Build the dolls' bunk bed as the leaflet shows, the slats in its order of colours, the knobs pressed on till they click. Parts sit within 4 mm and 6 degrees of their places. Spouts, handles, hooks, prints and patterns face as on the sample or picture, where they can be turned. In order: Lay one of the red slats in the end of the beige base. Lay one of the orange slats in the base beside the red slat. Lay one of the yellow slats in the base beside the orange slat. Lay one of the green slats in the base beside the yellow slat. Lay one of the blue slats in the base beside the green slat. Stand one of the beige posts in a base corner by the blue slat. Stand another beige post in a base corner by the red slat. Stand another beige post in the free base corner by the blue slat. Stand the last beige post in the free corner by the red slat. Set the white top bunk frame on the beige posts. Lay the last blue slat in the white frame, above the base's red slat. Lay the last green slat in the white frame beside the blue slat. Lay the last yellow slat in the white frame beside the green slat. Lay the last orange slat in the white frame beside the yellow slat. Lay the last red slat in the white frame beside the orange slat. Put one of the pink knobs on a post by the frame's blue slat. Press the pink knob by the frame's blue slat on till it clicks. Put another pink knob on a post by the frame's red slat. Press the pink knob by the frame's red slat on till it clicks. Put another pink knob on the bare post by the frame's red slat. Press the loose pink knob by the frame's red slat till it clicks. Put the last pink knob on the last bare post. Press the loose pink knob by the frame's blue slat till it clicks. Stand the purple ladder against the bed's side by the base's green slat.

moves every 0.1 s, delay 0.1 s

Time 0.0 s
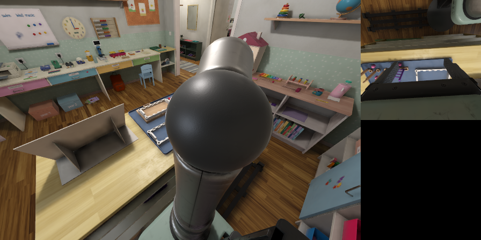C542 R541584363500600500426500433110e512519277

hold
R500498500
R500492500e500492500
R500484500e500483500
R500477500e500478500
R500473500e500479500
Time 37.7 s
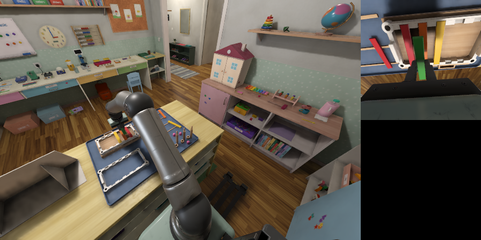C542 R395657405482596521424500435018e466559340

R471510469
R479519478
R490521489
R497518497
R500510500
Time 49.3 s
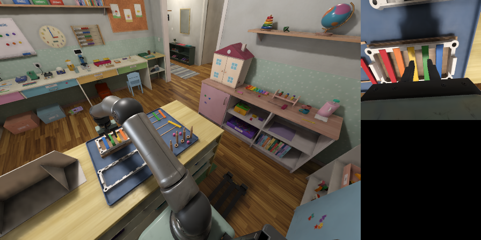C542 R392657386497600504423500436030e458563336

R551488507502499502500
R551489507502500502500
R551490507502500502500
R551490507502499502500
R551490507503499501500
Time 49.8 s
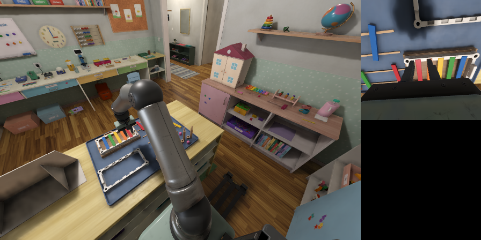C542 R420651390492599508424499435030e478545333

R551489507503500501500
R551490507502500502500
R551490507502500502506
R551490507502499502500
R550489507502499502500
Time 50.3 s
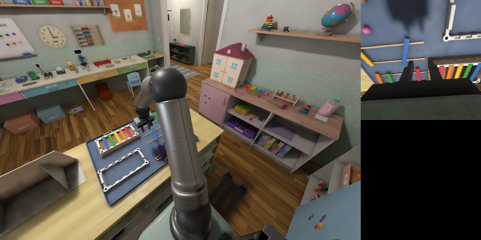C542 R448645394488598513425500434036e495535327

R551489507502500502500
R551490507503500502500
R551490507503500502500
R551490507502500502500
R551490507502499502500
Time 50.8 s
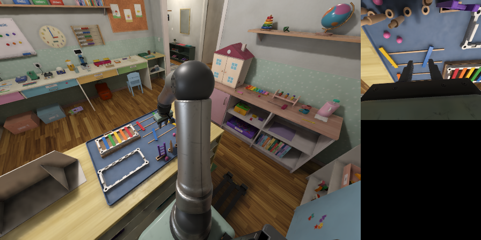C542 R476640398484597518425500434036e510529320

R551490507502499502500
R551491507503500502500e525497491
R551492507503500502500e524499493
R552495507502500502500
R550497507502499503500
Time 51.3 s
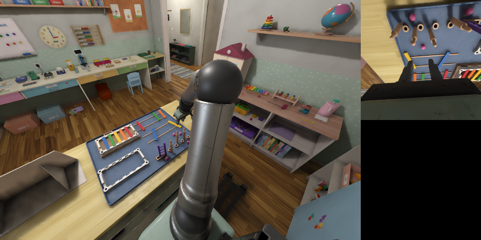C542 R505635402480595523426500433036e523527315

R542504506502499502500
R533510504502500501500
R518514503
R507515501
R500511500
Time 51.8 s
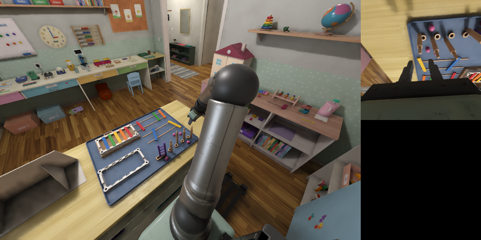C542 R522639404477594525426500433036e533530316

hold
hold
hold
R500506500500500500507
R500514500
R500523501
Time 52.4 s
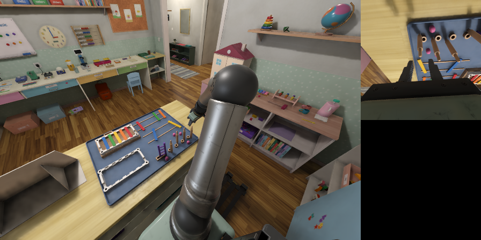C542 R522642404477594525426500433041e534531318

R500529500
R500531500
R500528500
R500523500
R500516500
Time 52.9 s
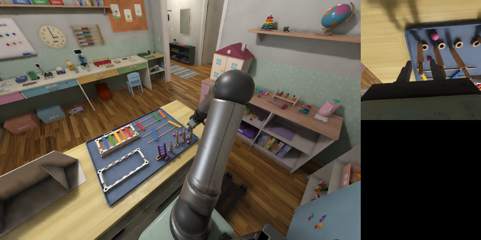C542 R522655404477594525426500433043e538536326

R500508500
hold
hold
R500500500500500500460
R500500500500500500460
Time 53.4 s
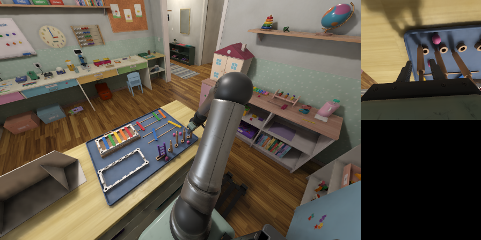C542 R522661404477594525426500433043e539538329

R500500500500500500471
hold
R500499500
R500492500
R500483500
R501469500
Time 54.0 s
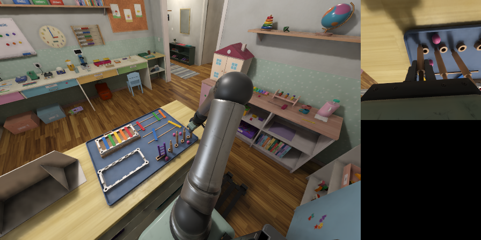C542 R522659404477594525426500433016e538538328

R501456500
R500448500
R498447500
R493449500
R486453499
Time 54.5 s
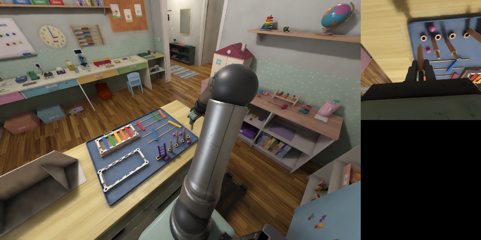C542 R522639404477594525426500433016e532529315

R475467498
R465484497
R455496497
R449502496
R446505496
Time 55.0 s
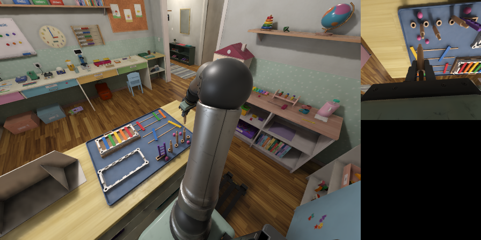C542 R506621403477594525426500433016e523524308

R446505496
R446505496
R446505495
R446504496
R446504496
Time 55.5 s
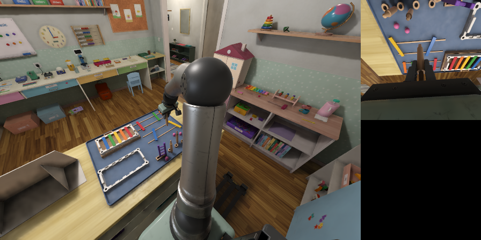C542 R477624401477594525426500433016e515525310

R446505496
R447505495
R447504496
R446504496e480509515
R446505495
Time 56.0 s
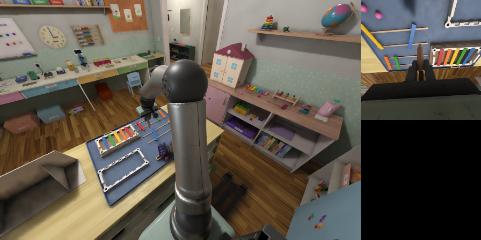C542 R447626398477594525426500433016e504528317

R446505495
R446504495
R446505496
R446505496
R446504496
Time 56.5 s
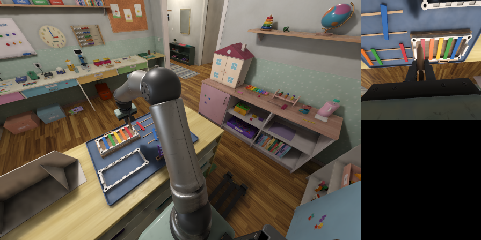C542 R417629396477594525426500433016e490535324

R446504496
R447505495
R447506495
R448506496
R450507497
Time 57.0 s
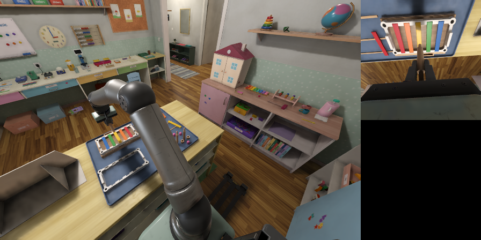C542 R391631393477594525426500433016e471546329

R452509496
R455512496
R459516497
R466521498
R474525498
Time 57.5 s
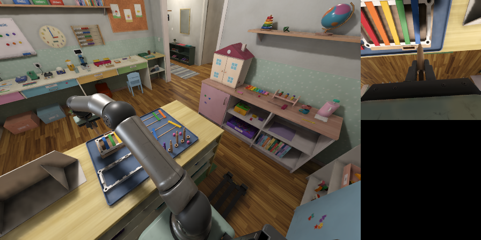C542 R362638391477594525426500433016e452565331

R486523499
R495518500
R500509500
R500503500
hold
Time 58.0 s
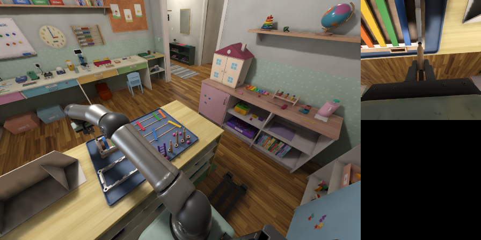C542 R355648390477594525426500433016e445575331

hold
R501501500
R501502500
R500503500
R500504500
R500504500
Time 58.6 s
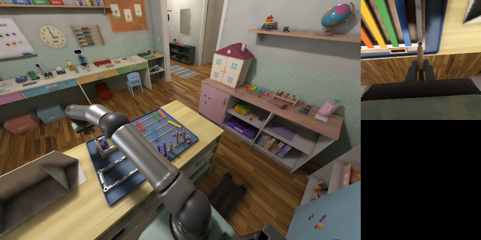C542 R355649390477594525426500433016e445575331

R500505500
R500505500
R501505500500500500500
R501506500
R500507500
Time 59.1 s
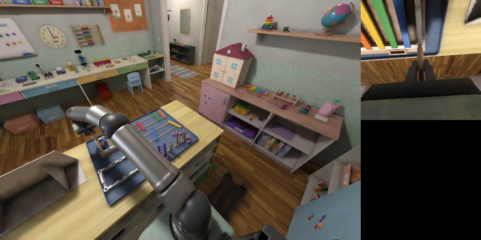C542 R355651390476594525426500433016e445575332

R500508500
R500509500
R501509500
R501509500
R500509500
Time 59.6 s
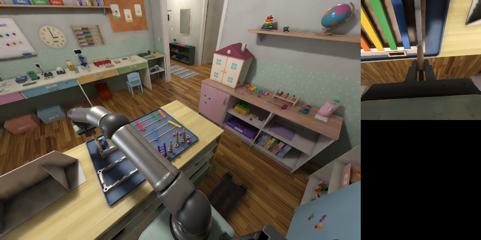C542 R355653390476594525426500433016e445576332

R500509500
R500508500
hold
hold
R500501500500500500500
hold
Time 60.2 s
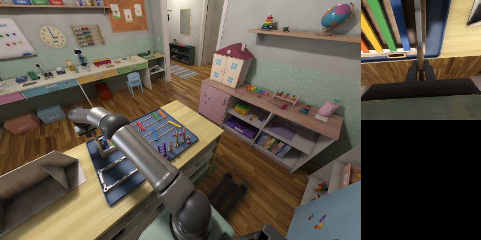C542 R355655391476594525426500433016e444577332

hold
hold
R500500500
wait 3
R500500500500500500517
hold
hold
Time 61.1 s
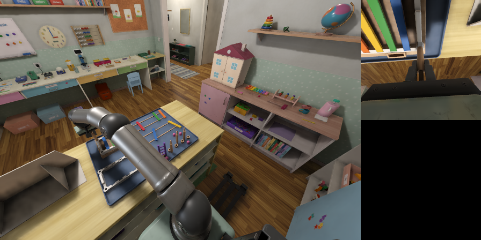C542 R355655390476594525426500433016e444576332

hold
R500499500
R500495500
R500487500
R500471500
R502459500
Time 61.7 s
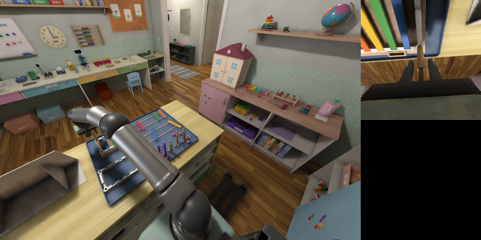C542 R355652390476594525426500433033e445575331

R509459500
R519468501499500499500
R535481502
R547491503
R554495503
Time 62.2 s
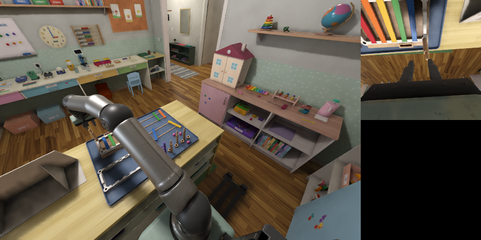C542 R364634391477594525426500433033e453562330

R554498502499500499500
R554499502
R554499503
R555499504499500499500
R555499503
